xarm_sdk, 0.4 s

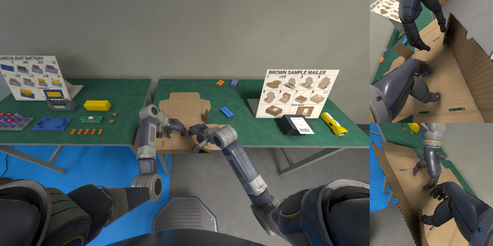R 435 -56 67, 7 5 -100, 82 56 9, 59, tips 16 10 124, 21 84 125, 4 84 125, -12 85 122, -28 87 109. L 491 53 18, 0 3 -100, -23 97 3, 60, tips 15 -9 124, 21 -84 125, 4 -85 125, -12 -85 122, -28 -87 109. Base. Head 0 53. Camera 105 0 647, 61 0 -79, 0 -100 0
right.set_servo_cartesian([434.5, -55.8, 67.2, 175.1, -0.3, 124.3])
right.set_gripper_position(526)
right.move_thumb(15.7, 9.6, 123.7)
right.move_index(20.8, 84.0, 125.4)
right.move_middle(4.1, 84.0, 125.1)
right.move_ring(-12.5, 85.0, 121.7)
right.move_little(-27.5, 87.2, 109.4)
left.set_servo_cartesian([491.2, 53.0, 18.3, 178.4, 0.4, -166.9])
left.set_gripper_position(534)
left.move_thumb(14.9, -9.0, 124.2)
left.move_index(20.9, -84.1, 125.2)
left.move_middle(3.9, -84.5, 125.1)
left.move_ring(-12.4, -85.1, 121.6)
left.move_little(-27.5, -87.2, 109.4)
base.move(0.0, 0.0, 0.0)
head.move(-0.1, 52.6)

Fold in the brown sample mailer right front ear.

right.set_servo_cartesian([427.8, -84.2, 118.0, 168.6, -2.0, 117.6])
right.set_gripper_position(850)
right.move_thumb(15.4, -19.1, 120.0)
right.move_index(20.9, 105.8, 123.6)
right.move_middle(4.1, 106.6, 125.2)
right.move_ring(-12.5, 105.5, 121.7)
right.move_little(-27.6, 102.9, 103.3)
left.set_servo_cartesian([489.8, 53.8, 9.8, 176.9, 0.1, -166.7])
left.set_gripper_position(568)
left.move_thumb(15.4, -9.0, 124.3)
left.move_index(20.9, -90.0, 125.2)
left.move_middle(3.2, -86.0, 125.7)
left.move_ring(-12.4, -85.3, 121.6)
base.move(0.0, -0.1, 0.0)
head.move(-0.2, 52.6)
